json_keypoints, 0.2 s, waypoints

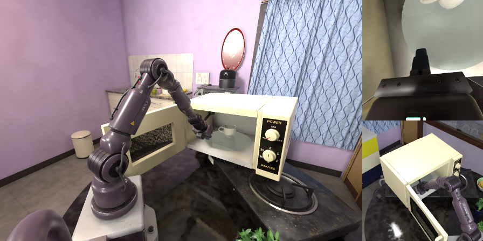R 440 285 204, 58 37 -72, 59 -80 7, 0. Camera 96 -390 567, 26 90 -35, 96 -27 0
{"arm": {"points": [369.9, 240.5, 291.3, 433.7, 293.2, 203.7, 445.6, 277.1, 205.0]}}

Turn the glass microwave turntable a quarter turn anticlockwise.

{"arm": {"points": [379.4, 247.9, 283.1, 443.1, 300.8, 195.7, 455.0, 284.8, 197.0]}}
